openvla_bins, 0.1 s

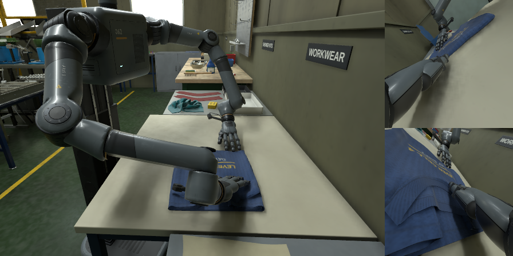R 102 243 700, 19 82 53, 55 -54 64, 28, tips 58 103 74, 33 143 97, 6 153 101, -22 144 97. L 163 101 1050, 3 99 11, -1 -11 99, 28, tips 58 -103 74, 33 -143 97, 6 -153 101, -22 -144 97. Base. Camera 1268, -1 -92 -39

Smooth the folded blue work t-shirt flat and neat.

128 129 124 128 130 128 70 128 128 128 128 128 128 128 128 128 128 128 128 128 128 128 128 128 128 69 128 128 128 128 128 128 128 128 128 128 128 128 128 128 128
